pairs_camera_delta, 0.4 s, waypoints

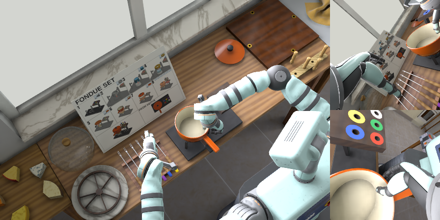R 180 78 1535, -31 35 88, 94 24 24, 24, tips 13 21 104, 17 57 105, 3 57 105. L -49 140 1401, 1 25 97, 17 95 -25, 81, tips 13 10 103, 18 -89 104, 3 -90 105. Base. Camera 1558, -5 -44 -90

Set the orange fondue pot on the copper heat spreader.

R: position x=-3 y=+2 z=-2 rotation rx=+1.7 ry=+7.1 rz=+12.4 grip=-1 thumb thumb_x=+0 thumb_y=+0 thumb_z=+0 index index_x=+0 index_y=+1 index_z=+0 middle middle_x=+0 middle_y=+0 middle_z=+0 | L: position x=+0 y=+0 z=+0 | base forward=+0 left=+0 turn_left=+0.0
